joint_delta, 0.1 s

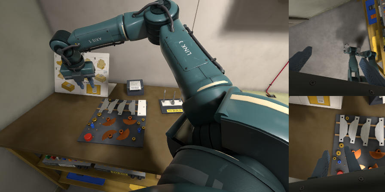R joints 122 28 -125 82 -79 74 82, 586 -223 218, 28 -20 -94, -58 -81 0, 35. L joints -14 126 26 88 125 -99 14, 402 421 359, 0 0 -100, 0 -100 0, 110. Torso joints 374. Base. Head -48 37. Camera 88 -65 496, 53 -59 -60, -74 -67 0

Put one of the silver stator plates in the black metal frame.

R457484509439475532586500 L499500500500500500500500 B500500500
